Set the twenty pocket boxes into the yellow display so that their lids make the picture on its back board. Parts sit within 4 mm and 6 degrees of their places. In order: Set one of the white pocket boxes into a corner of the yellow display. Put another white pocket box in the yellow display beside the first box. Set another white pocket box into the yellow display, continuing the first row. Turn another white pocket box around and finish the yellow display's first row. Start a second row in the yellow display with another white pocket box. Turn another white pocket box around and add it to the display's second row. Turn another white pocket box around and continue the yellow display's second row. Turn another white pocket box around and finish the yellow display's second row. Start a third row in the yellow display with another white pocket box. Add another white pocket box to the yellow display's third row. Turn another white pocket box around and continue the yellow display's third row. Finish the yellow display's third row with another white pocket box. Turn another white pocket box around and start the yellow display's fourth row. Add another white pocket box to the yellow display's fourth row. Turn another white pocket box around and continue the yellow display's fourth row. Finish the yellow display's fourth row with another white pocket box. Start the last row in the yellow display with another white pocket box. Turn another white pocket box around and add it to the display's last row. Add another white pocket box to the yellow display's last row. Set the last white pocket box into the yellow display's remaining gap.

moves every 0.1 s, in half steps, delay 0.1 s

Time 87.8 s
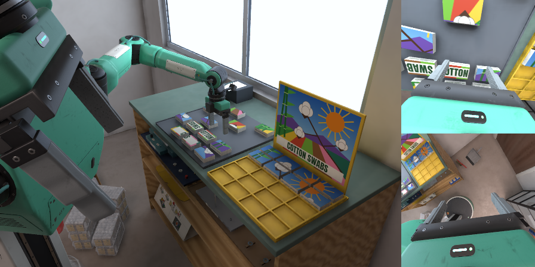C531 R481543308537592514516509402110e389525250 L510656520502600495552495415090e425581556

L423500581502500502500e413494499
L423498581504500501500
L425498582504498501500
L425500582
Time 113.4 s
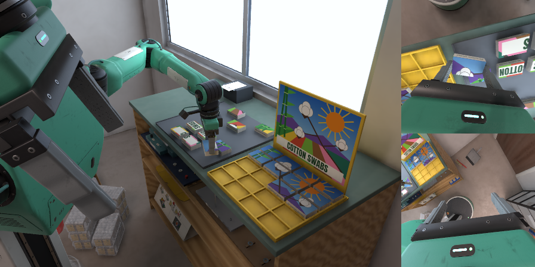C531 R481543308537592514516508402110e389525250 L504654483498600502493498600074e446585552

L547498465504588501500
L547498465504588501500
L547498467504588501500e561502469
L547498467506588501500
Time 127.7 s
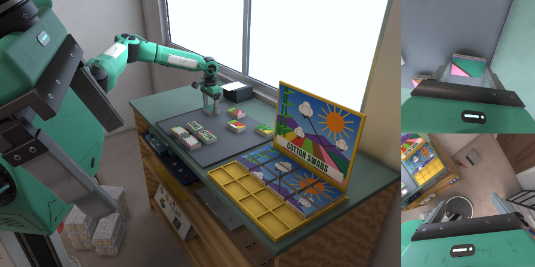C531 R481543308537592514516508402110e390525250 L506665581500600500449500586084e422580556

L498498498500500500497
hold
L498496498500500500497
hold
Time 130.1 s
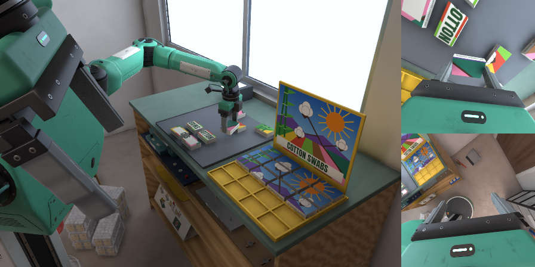C531 R481543308537592514516508402110e390525250 L524655516498600505560497580074e443584553

L530496395502554500500e578504470
L530498395502554500500
L530498395502554500500
L528498395502554500500
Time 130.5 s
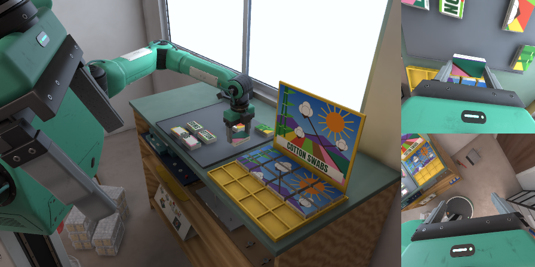C531 R481543308537592514516508402110e389525250 L531655494500600507586496550074e458585547

L528498394502554500500
L530498393502554500500
L530498393502554500500e581504439
L530498395502554498500e574500438
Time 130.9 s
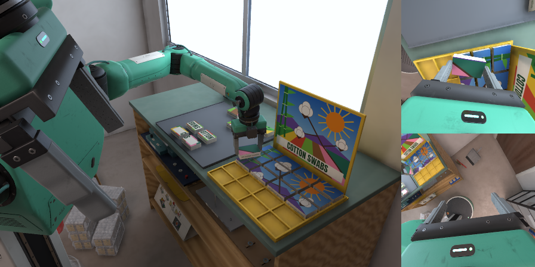C531 R481543308537592514516508402110e389525250 L537655472503600508599496512074e475588537

L530496395502554498500
L530496395502554498500
L530498395502554498500
L530498393500554498500
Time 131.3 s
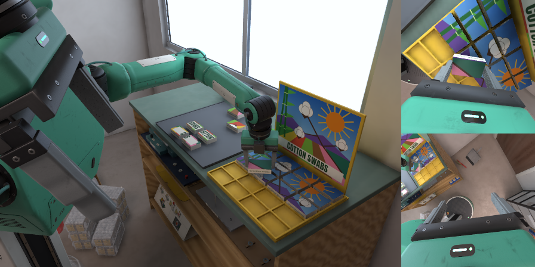C531 R481543308537592514516508402110e389525250 L544655450507599508596495473074e490588523

L530498393500554498500
L530498393499556496500
L529500397499554496500
L526504406500548498500
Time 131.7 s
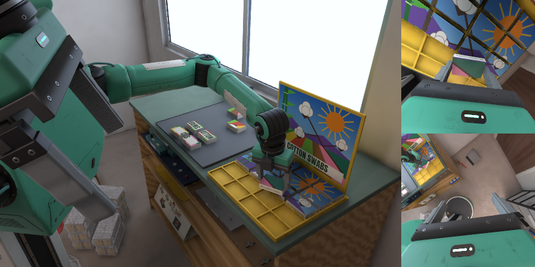C531 R481543308537592514516509402110e389525250 L551655427511599504577494437074e502589506

L522506419502542498500e532502429
L514506443500530498500e522498449
L508504466500518498500
L502502487500508498500
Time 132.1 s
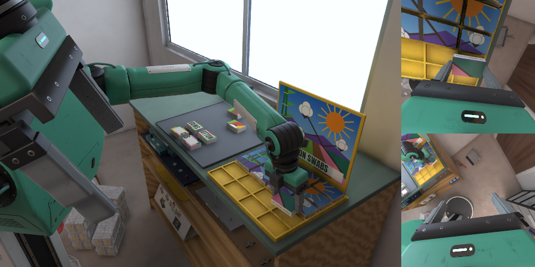C531 R481543308537592514516509402110e389525250 L556656409513599501554493416074e509590492

hold
hold
hold
hold
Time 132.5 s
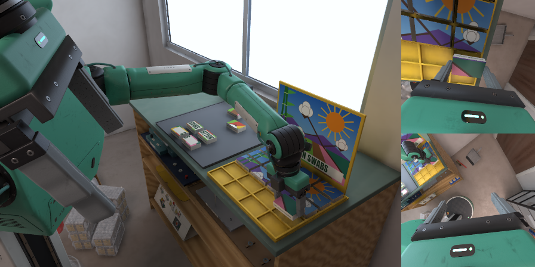C531 R481543308537592514516509402110e389525250 L557657408514599500551493414074e509590491

hold
hold
L499498504
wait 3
L501514504
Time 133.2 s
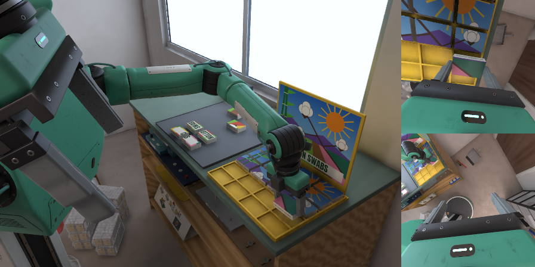C531 R481543308537592514516509402110e389525250 L557657408514599500551493414074e509590491

L501530506
L501528506
L501514504500500500500
L496508503
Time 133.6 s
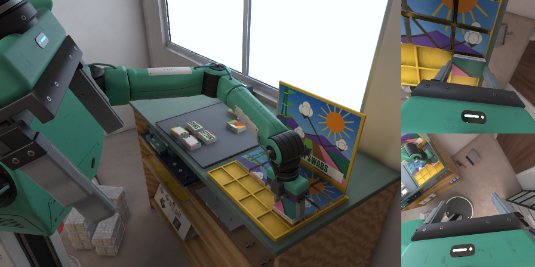C531 R481543308537592514516509402110e389525250 L557662409514599500551493415074e509592491

L492508501501500504500
L494512501499502516500
L498514502499502529516
L500510502500500522500
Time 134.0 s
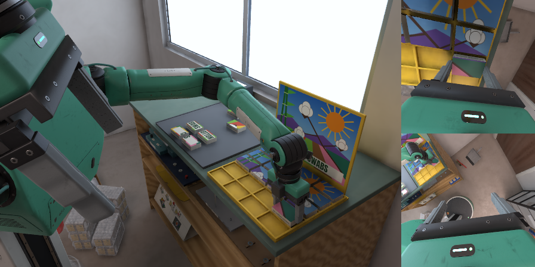C531 R481543308537592514516509402110e389525250 L556664409506600500551497414076e509593490

L500502500499500508500
hold
L496494503
L499480504
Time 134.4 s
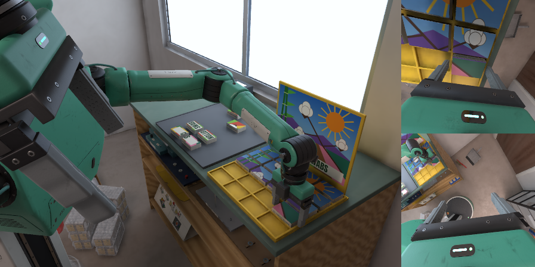C531 R481543308537592514516509402110e389525250 L557665409499600500551500414090e510595487

L498464511
L495458531
L491464554500498500500
L486476582
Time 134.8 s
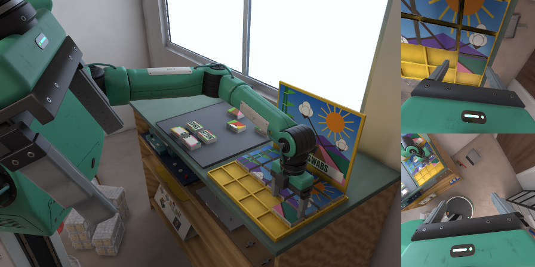C531 R481543307537592514516509402110e389525250 L556658413499600500551500414090e509592490

L483486600
L481494611500498500500
L479498613
L479500613
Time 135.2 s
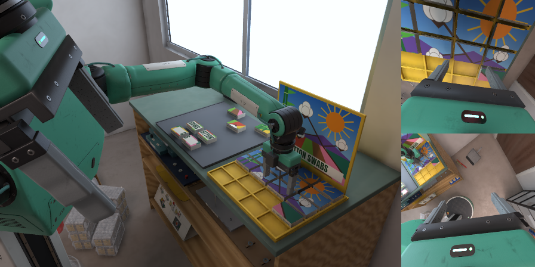C531 R481543308537592514516509402110e389525250 L553656434499600500553500415090e502590507

L479498613500498500500
L477498612
L478500614e437490568
L478500614502498500500e439488559
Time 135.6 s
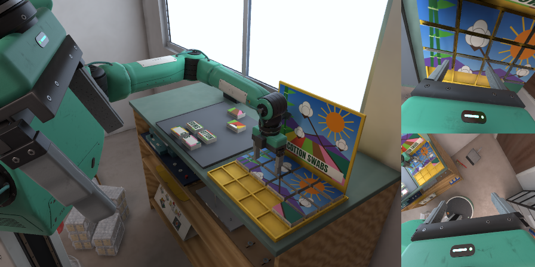C531 R481543308537592514516509402110e389525250 L549656457500600499553500415090e489589524

L479498613e437492556
L479498611500498500500e436492552
L479498611
L478498614500498500500
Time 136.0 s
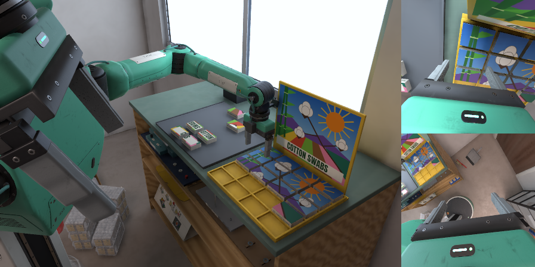C531 R481543308537592514516509402110e389525250 L545656481500600499554500416090e475587537

L478498614
L477498612502498500500
L479498611
L479498611
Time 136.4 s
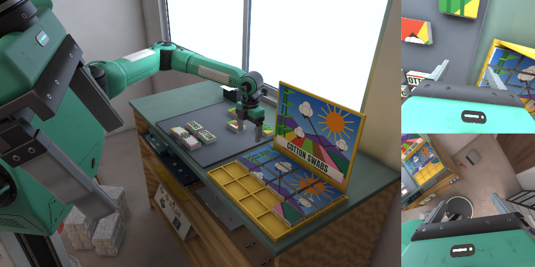C531 R481543308537592514516509402110e389525250 L540656505500600500555500417090e460586546

L479498611500498500500
L479498611
L481498611502498500500
L481498611502498500500
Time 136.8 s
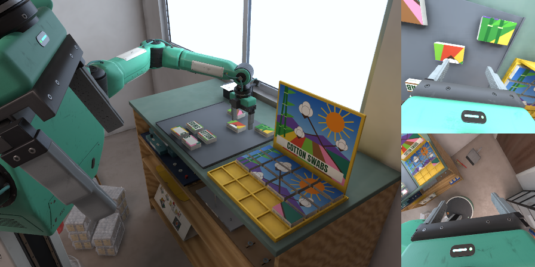C531 R481543308537592514516509402110e389525250 L536656529500600499556500417090e449585551

L483498613500498500500
L485498612500498500500
L489498610
L493502601502498500500e504496501
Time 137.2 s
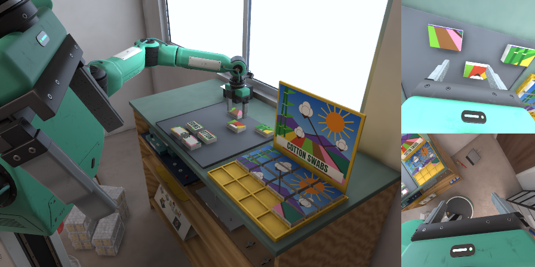C531 R481543308537592514516508402110e390525250 L534656553500600499557499418090e443584553

L499502586e514496498
L504502558
L508502533
L506500511
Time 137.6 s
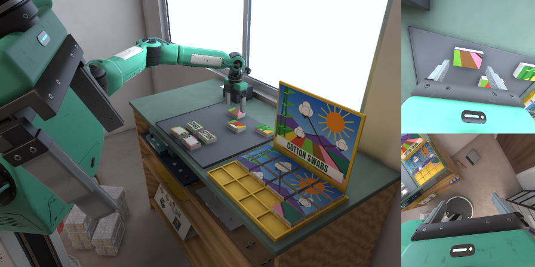C531 R481543308537592514516508402110e390525250 L534657569500600499558500418090e444584552

hold
L498496498
hold
hold
hold
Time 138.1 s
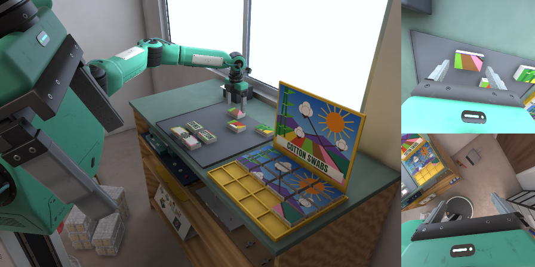C531 R481543308537592514516508402110e390525250 L535658570500600500558500418090e445584552

L499496496
hold
L499496496
hold
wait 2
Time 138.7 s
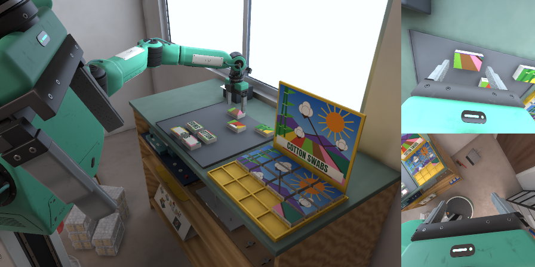C531 R481543308537592514516508402110e390525250 L535657570500600500558500418090e446584552

L498512498500498500500
L500526498
L500532498
L500528498
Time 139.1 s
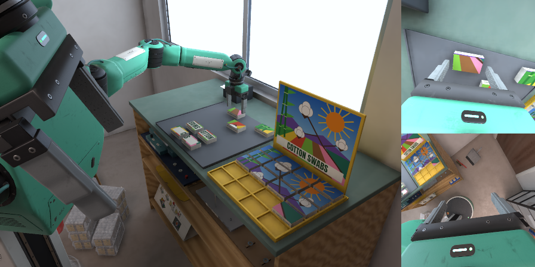C531 R481543308537592514516508402110e390525250 L535661570500600500559500419090e446585551

L498516500
hold
hold
L498496498500500500497
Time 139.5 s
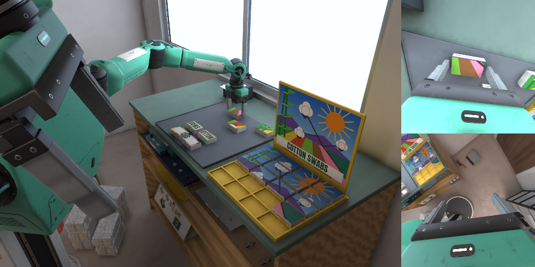C531 R481543308537592514516508402110e390525250 L535665570500600500559500419090e447585551

hold
L498496498500500500497
hold
L498496498500500500497
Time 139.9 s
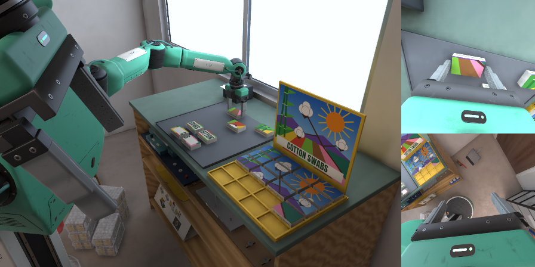C531 R481543308537592514516508402110e390525250 L535665570500600500559500419084e448585551

L498498498
L498498498500500500497
hold
L498496498502500500497
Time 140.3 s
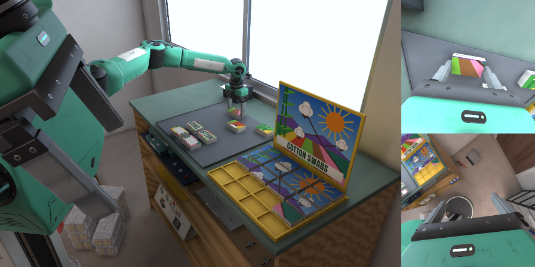C531 R481543308537592514516508402110e390525250 L535665570500600500559500419078e448585551

hold
L498496498500500500497
hold
L500494498
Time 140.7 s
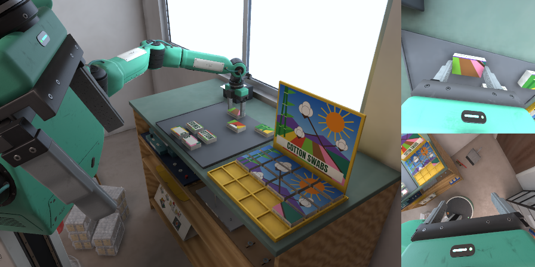C531 R481543308537592514516508402110e390525250 L535664570500600500559500419075e447585551

L499476496500500500497
L498456490
L499450472500500498500
L503456447
